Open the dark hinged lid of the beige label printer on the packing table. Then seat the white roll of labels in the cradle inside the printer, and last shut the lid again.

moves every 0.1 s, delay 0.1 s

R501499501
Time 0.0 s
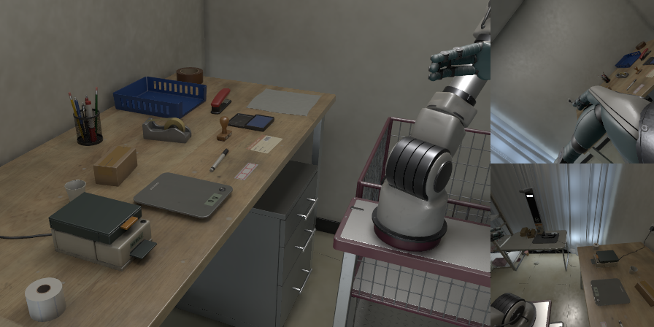C527 R589559447423511438437497578096t515488623i521606624m504606625r487607622e656553552

R500499501
R496498499501500500500
R490496496502500499500
R483494492503500498500
R475493489505500498500
R468494487506501498500
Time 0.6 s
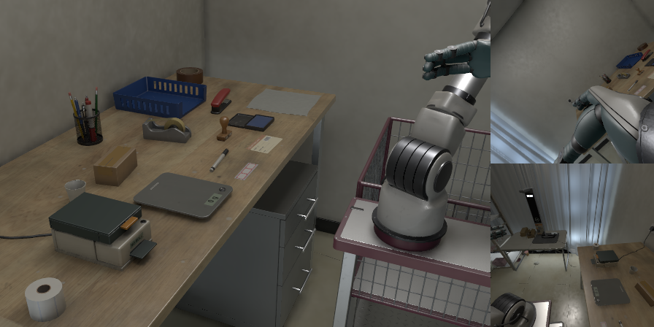C527 R583557444423515438437495577096t515488623i521606624m504606625r487607622e652548548

R460494486507501497500
R452495484509501496500
R442497484510501496500
R435501485511501496500
R429505487513501496500
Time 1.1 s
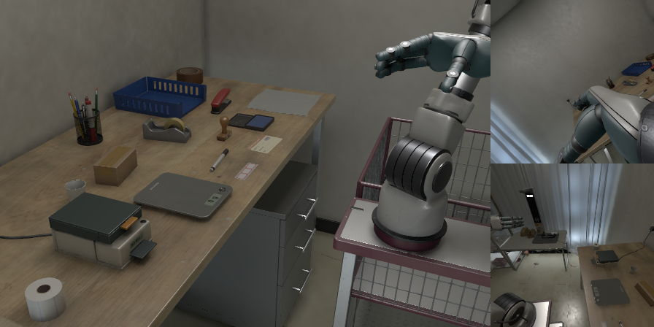C527 R557556435423531444438486577096t515488623i521606624m504606625r487607622e638537533

R422510491515502496500
R419515496515502495500
R416522501516502495500
R413529506517502495500
R413535512518501495500
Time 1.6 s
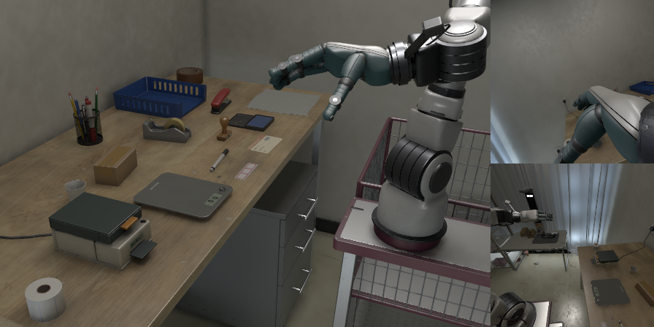C527 R512567433426553459438470573096t515488623i521606624m504606625r487607622e612529514

R415540520519501494500
R418544526520501493500
R426546531520501494500
R431549536519501493500e447509477
R438551539519500493500
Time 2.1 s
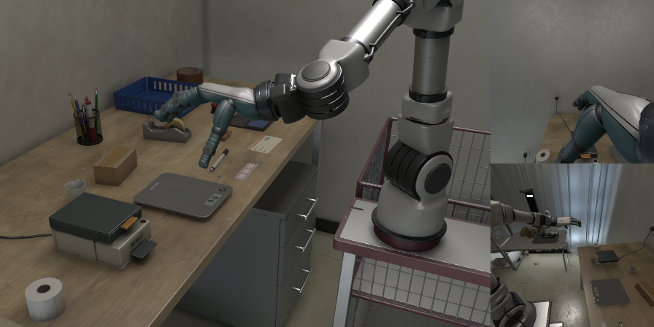C527 R468592446434573484435454560096t515488623i521606624m504606625r487607622e582531499

R448548538518500493500
R454547541518500493500
R462543539516499493500e462515487
R469538537514499493500
R478530531512499494500
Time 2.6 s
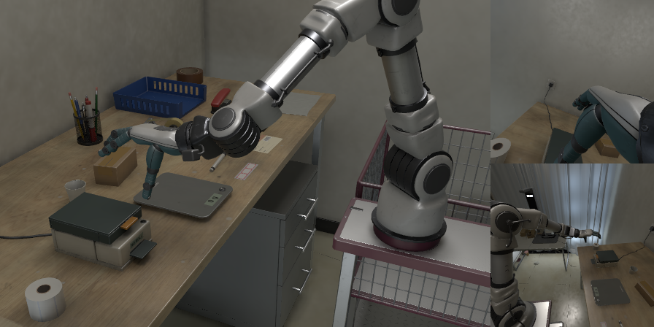C527 R441618468445583509427447543096t515488623i521606624m504606625r487607622e560538492

R483526527510499495500
R489519520507499497500
R493512515505500498500
R497504508
hold
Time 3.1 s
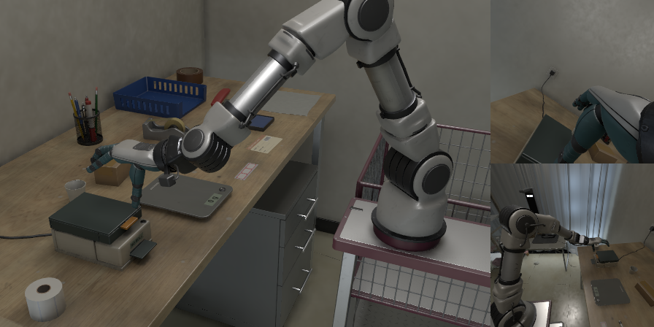C527 R434630480451585521422447534096t515488623i521606624m504606625r487607622e552543491

hold
hold
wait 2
R503497500
R503496500
hold
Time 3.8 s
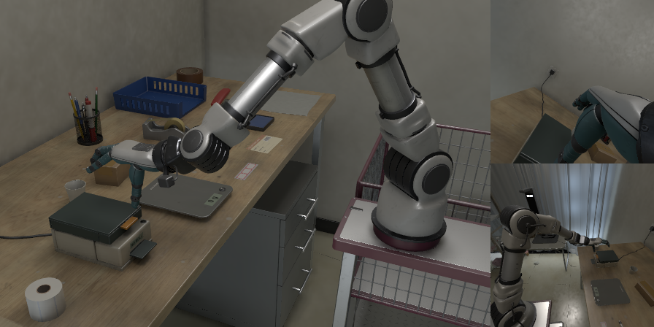C527 R434630480451585521422447534096t515488623i521606624m504606625r487607622e552542491

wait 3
Ri501500500r500494501
Ri502500500m501500500r500467498
Rm502500500r502439474
Ri502500500r502446453
Rr505473451
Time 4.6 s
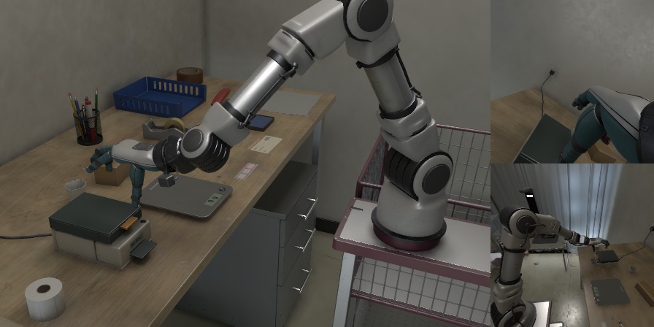C527 R434630480451585521422447534096t515488623i523605624m505606625r486554607e552542491

Rr501494474
hold
Rr500500496
R504503501501500501500t500510501i500486501m500489500
R508514500502500505500t500512501i500485501m500488500r500500497
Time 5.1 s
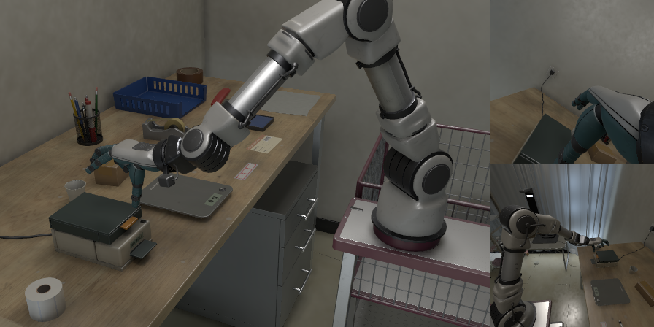C527 R434630480451585521423447534096t515488623i524605625m506606625r490540568e552542491

R511523498504500508500t500514501i500488500m500488500
R513528498504499510500t500512500m500488500
R513527499504499510500t500505500i500495500m500495500
R508523499503499508500t500504500m500495500
R502516501502500505500t500506500
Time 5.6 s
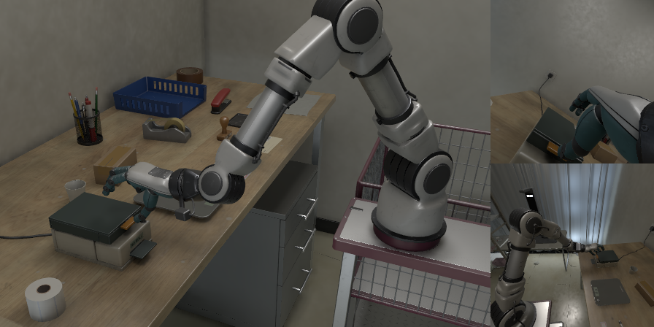C527 R439643479439575526431433529067t515506624i524587625m506588625r490540566e544549484

R497510504t500502500
R493505505501500501500t500506500i500496500m500497500r500500499
R492501505t500499500i499500500m501499500r500501500
R493497504t500498500i500501500r500500501
R495490503m500501500r500500501
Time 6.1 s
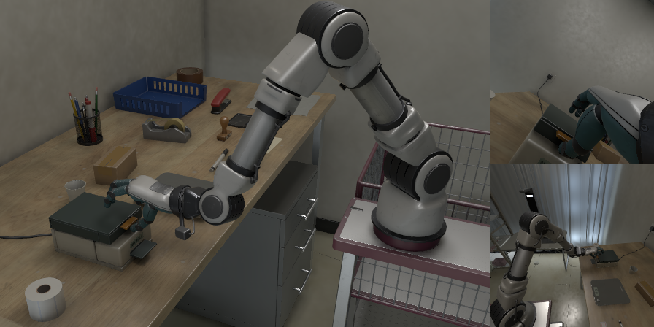C527 R436648481436572527434431528061t515508624i523584625m506585625r490540566e540552483

R496483503499501499500
R495475504499501498500
R492469505498502496500t500504500
R486462507497503495500t500504500
R480458510497504494500t500505500
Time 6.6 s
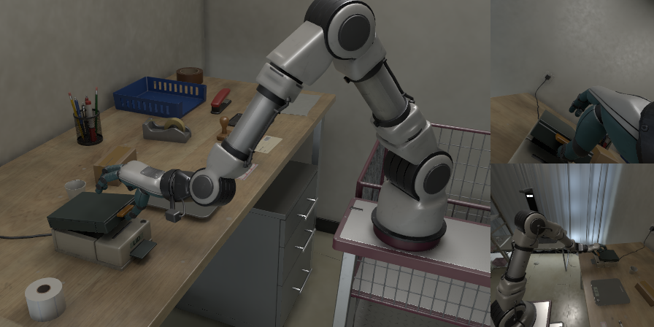C527 R431637483440575527431434531065t515506624i524585625m506585625r490540566e546547487

R475458513497504493500
R471463514496504493500t500504500
R467466516496504493500
R464472517496504494500
R461478519496504494500
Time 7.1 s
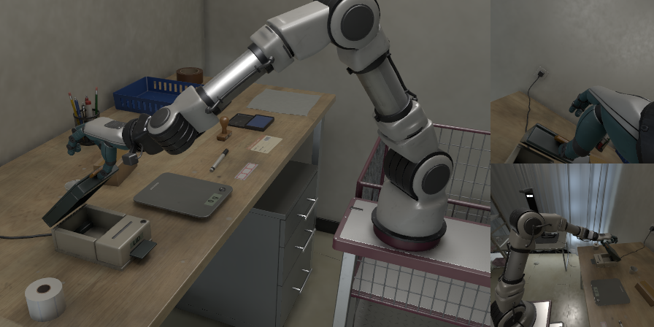C527 R415617490453585526426447541063t515508624i524585625m506585625r490540566e544547492

R459484520497504494500
R457490521497504494500
R458495521496504494500
R463500519496503495500
R471502515498502497500t501500501
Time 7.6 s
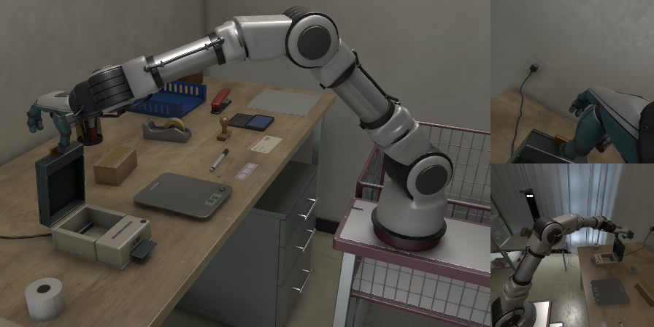C527 R393612501466592522424460550060t515510624i524585625m506585625r490540566e524562499

R477502511498502498500
R485502508499502498500
R494500505t501500500
R500498501t500499500
hold
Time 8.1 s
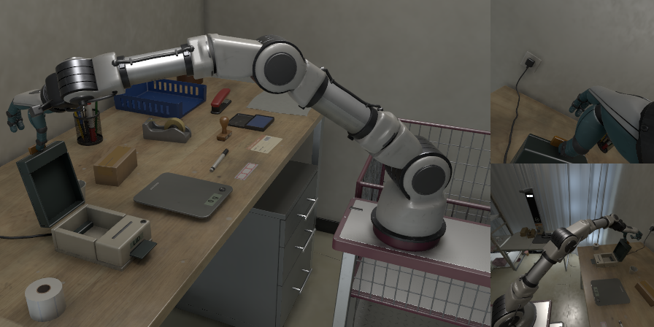C527 R384613505471593521423464553061t516509625i524585625m506585625r490540566e516571501

hold
R510492497498501501500t500488499i500511500m500512500
R520486492497502503500t500481499i500518500m500518500
R527483483494504506500t500483499
R529487473491508510500t500492499
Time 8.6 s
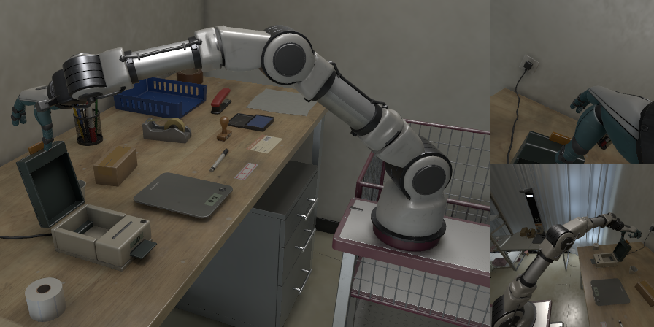C527 R390609500467593517427463558096t515492624i524603625m506602626r490540566e523563499

R530493463486512514500t500499500
R530499452483515517500
R529505450482516518500
R528511450482515518500
R527517453483514517500
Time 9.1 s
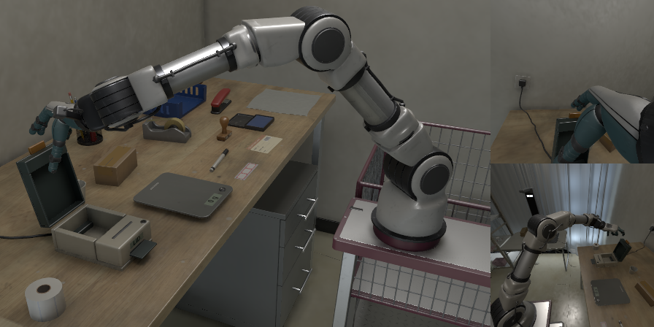C527 R405610476442581502457467584096t515491624i524602626m506603625r490540566e536555484

R526524452484513516500
R524530457486512514500
R523536458487511513500
R521538461488510512500
R520539462489510511500
